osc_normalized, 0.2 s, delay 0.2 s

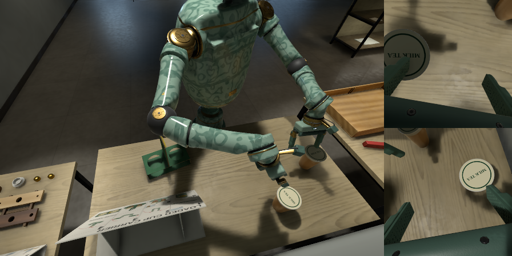R 541 -210 248, 25 50 -83, 87 -49 -4, 110. L 550 33 162, 29 -18 -94, -54 -84 0, 110. Base. Camera 582 -625 826, -50 40 -77, 64 77 -1

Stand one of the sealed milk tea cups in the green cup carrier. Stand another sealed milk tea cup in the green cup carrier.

[0.000, 0.000, 0.000, 0.000, 0.000, 0.000, -1.00, 0.000, 0.000, 0.000, 0.000, 0.000, 0.000, -1.00, 0.075, 0.086, 0.026]
